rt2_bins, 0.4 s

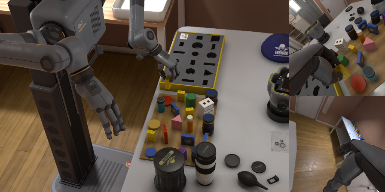R 420 -477 600, -1 0 -100, 87 -50 -1, 96, tips 17 -13 122, 29 106 123, 6 107 125, -18 107 121. L 366 202 166, 0 -1 -100, -100 1 0, 15, tips 16 -31 123, 25 -62 125, 6 -62 124, -14 -43 56. Base. Camera 894 -1243 1517, -30 66 -69, 93 35 -7

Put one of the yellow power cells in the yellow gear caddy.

0 128 128 128 128 128 128 0 128 128 128 128 128 128 128 128 128 128 128 128 109 197 111 128 129 146 254 128 128 128 128 128 128 128 128 128 128 128 128 128 128 128
